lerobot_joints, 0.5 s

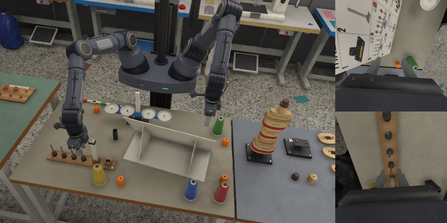R joints 15 68 18 52 -41 64 -79, 641 -270 90, 0 0 -100, -100 0 0, 34. L joints 3 25 -6 100 -21 54 -86, 458 296 237, 0 0 -100, -100 0 0, 60. Torso joints 570. Base. Camera 1326 177 1099, -71 -6 -70, -14 99 6
{"right_j1.pos": 15.4, "right_j2.pos": 68.1, "right_j3.pos": 17.9, "right_j4.pos": 52.1, "right_j5.pos": -41.1, "right_j6.pos": 64.1, "right_j7.pos": -79.3, "right_grip.pos": 31, "left_j1.pos": 3.0, "left_j2.pos": 25.3, "left_j3.pos": -6.3, "left_j4.pos": 99.9, "left_j5.pos": -21.4, "left_j6.pos": 53.7, "left_j7.pos": -86.3, "left_grip.pos": 54, "t1.pos": 569.6, "forward.pos": 0.0, "left.pos": 0.0, "turn_left.pos": 0.0}

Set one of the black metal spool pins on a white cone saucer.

{"right_j1.pos": 15.4, "right_j2.pos": 68.0, "right_j3.pos": 17.9, "right_j4.pos": 52.1, "right_j5.pos": -41.0, "right_j6.pos": 64.2, "right_j7.pos": -79.4, "right_grip.pos": 0, "left_j1.pos": 3.0, "left_j2.pos": 25.3, "left_j3.pos": -6.3, "left_j4.pos": 99.9, "left_j5.pos": -21.4, "left_j6.pos": 53.7, "left_j7.pos": -86.3, "left_grip.pos": 54, "t1.pos": 569.6, "forward.pos": 0.2, "left.pos": 0.2, "turn_left.pos": 0.0}
